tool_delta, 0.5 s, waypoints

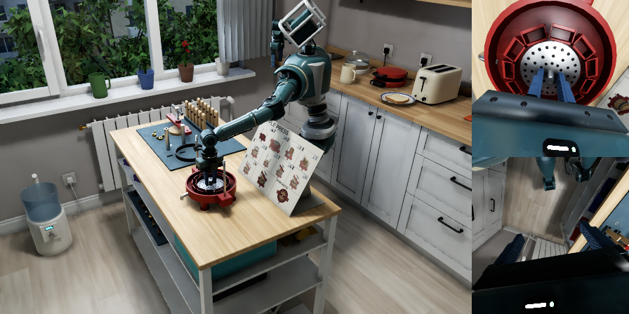R 234 640 2259, 1 100 0, -42 0 -91, 110. L -116 924 1427, 0 100 0, 87 0 50, 26. Base. Camera 1000, 0 49 87, 100 1 0

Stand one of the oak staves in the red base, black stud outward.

L500500468 B500500500
